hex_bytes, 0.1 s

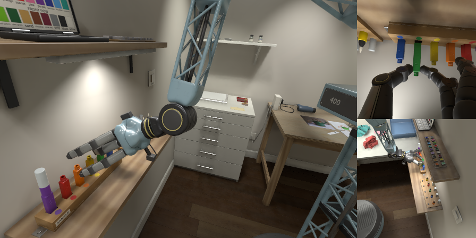R -218 327 497, -84 49 24, -27 1 -96, 16, tips 0 -21 176, 30 101 173, 0 19 178, -30 102 173. Base. Camera 443, 3 41 91, 100 -7 0

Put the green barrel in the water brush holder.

81F803811800800800FEC800800800800800800800800800800800800800800800
